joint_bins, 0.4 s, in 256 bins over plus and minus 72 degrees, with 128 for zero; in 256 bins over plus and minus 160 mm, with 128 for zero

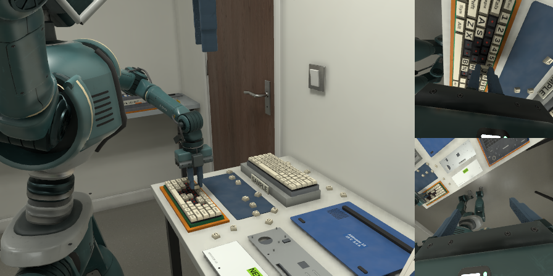R joints 161 49 -121 101 -43 109 -133, 330 -254 552, 0 0 -100, 0 -100 0, 110. L joints 46 71 -78 122 -119 73 -19, 321 296 59, 1 0 -100, 96 28 1, 17. Torso joints 473. Base. Camera 276 -852 599, 8 94 -32, 99 -10 -6

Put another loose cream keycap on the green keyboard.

128 128 128 128 128 128 128 255 125 121 126 132 120 131 138 23 129 128 128 128
